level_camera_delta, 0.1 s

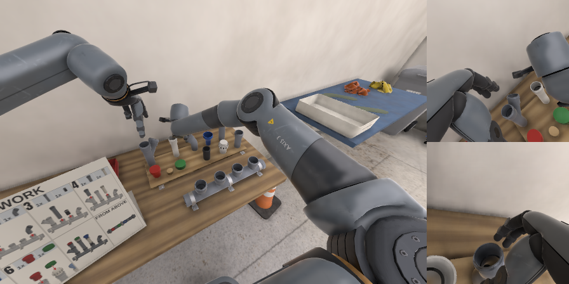R -132 501 623, 0 100 -1, 20 1 98, 65, tips 17 6 123, 27 88 125, 6 87 125, -13 40 67. L -244 283 416, 0 100 0, 33 0 -94, 96, tips 17 13 122, 29 -106 123, 6 -107 125, -13 -40 67. Base. Head -19 41. Camera 613, 0 66 75, 100 0 0

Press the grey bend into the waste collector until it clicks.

R500510500500500500496t500504500i500496500m500497500r500500500 L500500500t500500500r500500500 B500500500
